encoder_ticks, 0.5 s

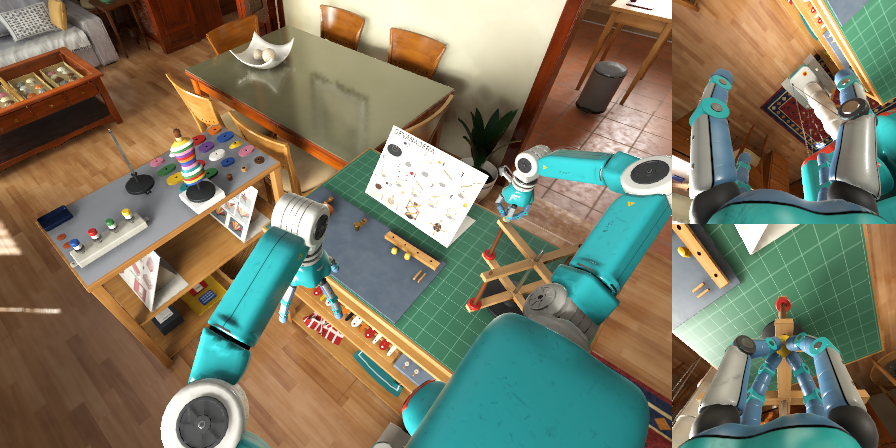R joints 36 122 -71 96 -61 60 -33, 244 -679 276, 0 -2 -100, -97 -24 1, 10, tips 0 -12 122, 12 0 123, 0 12 122, -12 0 123. L joints 111 24 -65 74 -72 105 -13, 419 -13 492, 1 0 -100, 0 -100 0, 126, tips 0 73 123, 73 0 123, 0 -73 123, -73 0 123. Torso joints 557. Base. Camera 121 232 1133, 44 -48 -76, -75 -66 -2
2463,3434,1243,3138,1348,2733,1668,10,0,-12,122,12,0,123,0,12,122,-12,0,123,3309,2326,1312,2889,1234,3238,1898,126,0,73,123,73,0,123,0,-73,123,-73,0,123,557,0,0,2048

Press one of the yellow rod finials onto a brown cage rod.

2457,3426,1237,3139,1345,2719,1670,0,0,6,110,-18,0,100,0,-17,101,18,0,101,3309,2326,1312,2888,1234,3238,1898,126,0,73,123,73,0,123,0,-73,123,-73,0,123,557,0,0,2048
